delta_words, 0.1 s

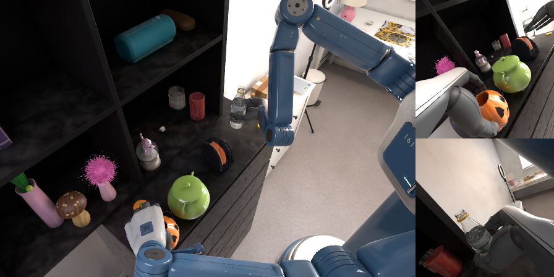R 138 824 905, -75 43 51, 56 0 83, 52, tips 21 25 176, 30 98 178, 6 99 178, -18 97 172, -40 97 155. L -145 862 372, 1 97 26, 39 23 -89, 93, tips 21 -7 177, 30 -121 178, 6 -122 178, -17 -117 173, -39 -126 155. Camera 956, 0 75 66, 100 0 0

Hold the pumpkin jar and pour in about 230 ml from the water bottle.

R right 20 up 9 near 53 tipnear 1 ccw 8 close 15t502518497i500491498m500495499r500498500l500500500 L right 0 tipaway 0 close 15t500491500i500505500m500504499r500500500l500499500
